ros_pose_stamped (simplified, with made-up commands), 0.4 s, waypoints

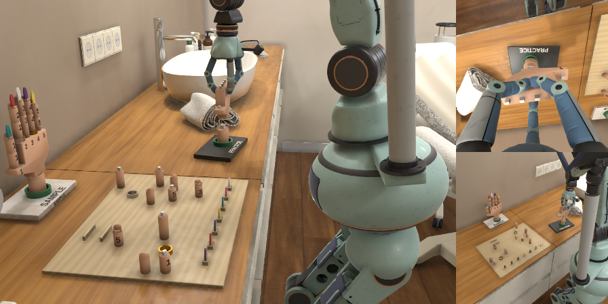R 306 -144 184, 1 0 -100, 67 75 0, 15, tips 0 -9 143, 6 -2 145, -26 18 146. Base. Camera 150 1108 482, 12 -93 -36, -99 -12 -1
pose: {position: {x: 0.3056, y: -0.1439, z: 0.1839}, orientation: {x: 0.356, y: 0.935, z: 0.000, w: 0.004}}
gripper: {position: 0.0151}
thumb: {thumb_x: 0.0000, thumb_y: -0.0088, thumb_z: 0.1428}
index: {index_x: 0.0058, index_y: -0.0017, index_z: 0.1445}
middle: {middle_x: -0.0259, middle_y: 0.0184, middle_z: 0.1458}
base: {forward: 0.0000, left: 0.0000, turn_left: 0.000}

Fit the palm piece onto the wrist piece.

pose: {position: {x: 0.3059, y: -0.1434, z: 0.1815}, orientation: {x: 0.368, y: 0.930, z: 0.000, w: 0.003}}
gripper: {position: 0.0358}
thumb: {thumb_x: 0.0000, thumb_y: 0.0195, thumb_z: 0.1213}
index: {index_x: -0.0339, index_y: -0.0196, index_z: 0.1005}
middle: {middle_x: 0.0167, middle_y: -0.0108, middle_z: 0.1118}
base: {forward: 0.0001, left: 0.0000, turn_left: 0.000}
